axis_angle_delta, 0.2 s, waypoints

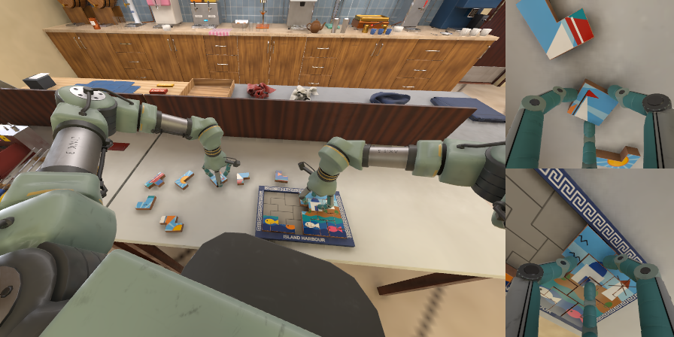R 487 -81 36, 0 0 -100, 47 -88 0, 42, tips 0 -28 146, 26 15 147, -25 15 147. L 485 309 18, 0 0 -100, -86 -51 0, 53, tips 0 37 146, 24 -14 146, -34 -20 146. Base. Head 19 48. Camera 101 27 586, 63 21 -75, 32 -95 0

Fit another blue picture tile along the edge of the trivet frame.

right position: 0.0 -0.1 0.6; gripper: 4.2; thumb: 0.0 0.1 0.0; index: -0.1 0.0 0.0; middle: 0.0 0.0 0.0
left position: 0.0 0.1 0.4; gripper: 3.8; thumb: 0.0 -1.0 -0.3; index: -1.3 0.7 -0.6; middle: 1.5 1.0 -0.4
base: 0.0 0.0 0.0
head: -0.1 0.0
